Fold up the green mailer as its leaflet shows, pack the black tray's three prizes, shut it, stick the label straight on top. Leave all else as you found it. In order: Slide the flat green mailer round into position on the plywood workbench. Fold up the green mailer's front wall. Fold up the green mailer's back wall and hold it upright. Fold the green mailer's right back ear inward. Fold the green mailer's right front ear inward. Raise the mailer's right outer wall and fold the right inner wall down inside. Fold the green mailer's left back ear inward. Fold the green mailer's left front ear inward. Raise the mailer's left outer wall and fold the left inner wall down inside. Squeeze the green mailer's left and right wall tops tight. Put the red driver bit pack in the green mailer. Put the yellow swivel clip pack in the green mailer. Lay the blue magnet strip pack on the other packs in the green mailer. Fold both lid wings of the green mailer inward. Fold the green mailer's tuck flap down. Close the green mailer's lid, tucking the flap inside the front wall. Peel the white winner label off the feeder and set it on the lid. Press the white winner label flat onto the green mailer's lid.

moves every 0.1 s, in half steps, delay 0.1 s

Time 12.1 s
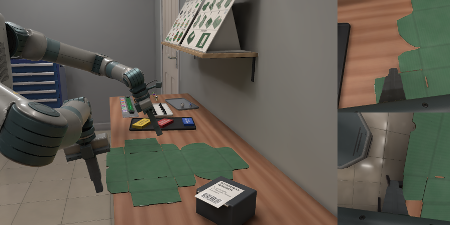C515 R444625472519598504597481517000e437548386 L491613567536593506518500402000e418545632

R469466548505500478500 L492480344494500535540
R474466552505500478500 L489492339494500535540
R478468554503500479500 L489500344494500535540
R483472551503500482500 L491510369495500529540
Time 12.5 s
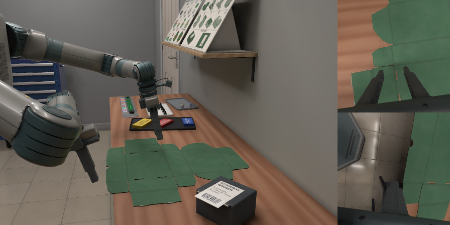C515 R440620480530595506594469516000e440551394 L490609544517598503518500402068e434545614

R489478542502500485500 L491518399496500524540
R492486529503500489500 L493516440497500514520
L495510470
hold
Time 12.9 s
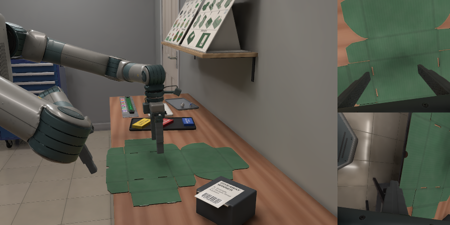C515 R438617487539592507590460516000e442554404 L489611526503600501518500402128e442547597

hold
hold
L497498499
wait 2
R498500501 L498498501
